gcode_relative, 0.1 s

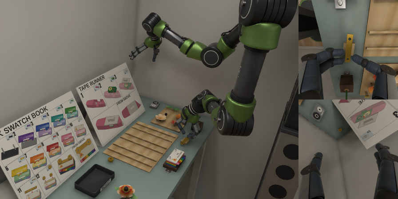R 693 -276 1122, 45 -4 -89, 52 82 22, 126, tips 0 -75 146, 12 74 147, -12 74 147. L 323 -85 862, 0 -1 -100, 99 -11 0, 16, tips 0 17 129, 12 -16 130, -12 -16 130. Base. Camera -7 1119 1675, 37 -81 -46, -88 -46 9

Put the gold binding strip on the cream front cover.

T2 G91 G1 X-0.4 Y-0.1 Z-2.8 A0.3 B0.0 C0.3 S15.8
